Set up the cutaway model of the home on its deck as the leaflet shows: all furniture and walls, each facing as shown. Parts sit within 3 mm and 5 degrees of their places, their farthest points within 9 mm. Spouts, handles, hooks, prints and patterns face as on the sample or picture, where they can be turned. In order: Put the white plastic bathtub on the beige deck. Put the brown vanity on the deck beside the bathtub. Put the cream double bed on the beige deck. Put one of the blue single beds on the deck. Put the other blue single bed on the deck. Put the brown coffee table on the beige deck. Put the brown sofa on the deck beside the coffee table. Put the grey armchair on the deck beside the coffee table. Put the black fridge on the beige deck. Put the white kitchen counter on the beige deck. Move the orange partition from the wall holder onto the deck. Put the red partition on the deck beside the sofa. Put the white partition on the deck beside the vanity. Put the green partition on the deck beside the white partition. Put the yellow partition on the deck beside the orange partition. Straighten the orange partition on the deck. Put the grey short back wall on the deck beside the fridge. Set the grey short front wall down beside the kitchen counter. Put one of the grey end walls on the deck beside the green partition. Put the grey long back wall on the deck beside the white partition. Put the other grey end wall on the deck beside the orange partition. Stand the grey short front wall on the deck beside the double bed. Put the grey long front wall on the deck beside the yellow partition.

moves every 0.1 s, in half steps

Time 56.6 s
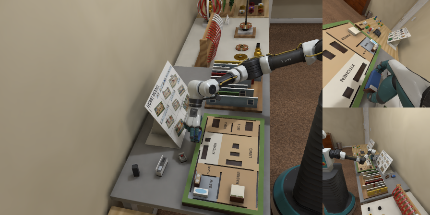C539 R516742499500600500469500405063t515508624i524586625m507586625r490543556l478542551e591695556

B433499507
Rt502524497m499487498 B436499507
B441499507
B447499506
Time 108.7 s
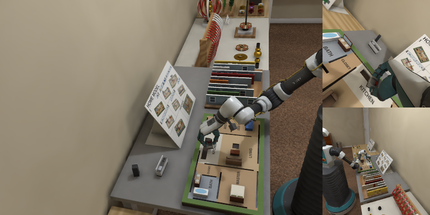C539 R530746485500600500400500499025t515524624i523564625m507564625r490543556l478542551e611727532

R611492516500530500500
R611494516499530498500
R605500515501530497500
R597506513501526497500
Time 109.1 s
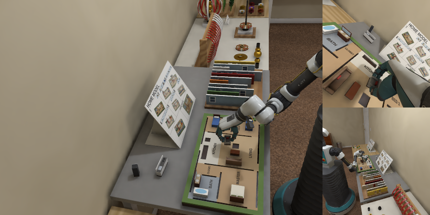C539 R551746488499600500402499520025t515524624i523564625m507564625r490543556l478542551e624734535

R575516509501520497500
R545522505502512499500
R523518501502506499500
hold
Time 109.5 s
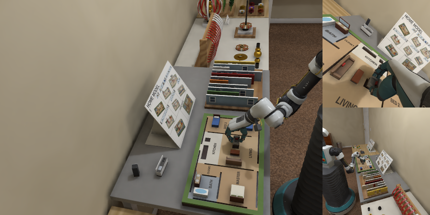C539 R560749490500600500404500527025t515524624i523564625m507564625r490543556l478542551e634739532

hold
hold
hold
R501498497
hold
